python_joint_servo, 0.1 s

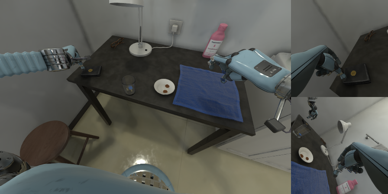R joints 11 57 14 138 66 -52 -15, 498 -180 207, 50 2 -87, 59 72 35, 20, tips 17 58 127, 17 120 127, 6 69 82, -9 63 71, -21 61 63. L joints 34 93 -41 115 23 -61 102, 570 455 96, 19 1 -98, -78 -60 -15, 22, tips 17 -57 128, 16 -121 127, 7 -70 82, -9 -63 71, -21 -61 63. Torso joints 284. Camera 154 15 479, 57 12 -82, 20 -98 0
right.servo_j([0.187, 0.991, 0.240, 2.405, 1.155, -0.900, -0.253])
right.gripper.move(0.020)
right.move_thumb(0.017, 0.058, 0.127)
right.move_index(0.017, 0.120, 0.127)
right.move_middle(0.006, 0.069, 0.082)
right.move_ring(-0.009, 0.063, 0.071)
right.move_little(-0.021, 0.061, 0.063)
left.servo_j([0.589, 1.631, -0.718, 2.013, 0.402, -1.058, 1.780])
left.gripper.move(0.022)
left.move_thumb(0.017, -0.057, 0.128)
left.move_index(0.016, -0.121, 0.127)
left.move_middle(0.007, -0.070, 0.082)
left.move_ring(-0.009, -0.063, 0.071)
left.move_little(-0.021, -0.061, 0.063)
torso.move(0.284)

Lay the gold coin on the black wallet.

right.servo_j([0.187, 0.992, 0.241, 2.405, 1.155, -0.901, -0.251])
right.gripper.move(0.019)
right.move_thumb(0.016, 0.057, 0.127)
right.move_index(0.017, 0.120, 0.128)
right.move_middle(0.007, 0.069, 0.082)
right.move_little(-0.020, 0.061, 0.063)
left.servo_j([0.435, 1.792, -0.682, 2.176, 0.253, -1.038, 2.049])
left.gripper.move(0.019)
left.move_thumb(0.016, -0.058, 0.127)
left.move_middle(0.007, -0.069, 0.082)
left.move_ring(-0.009, -0.063, 0.072)
left.move_little(-0.020, -0.061, 0.063)
